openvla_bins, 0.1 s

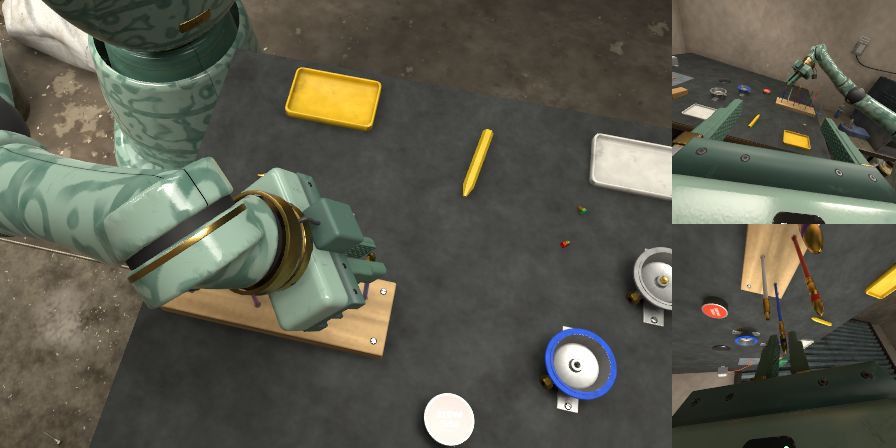R 24 31 516, 55 12 82, -37 -85 37, 14. L 149 -416 604, -18 94 -30, -98 -19 1, 110. Camera 627, 0 -40 -92

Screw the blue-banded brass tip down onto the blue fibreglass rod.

128 128 128 128 135 146 32 128 128 128 128 128 128 255
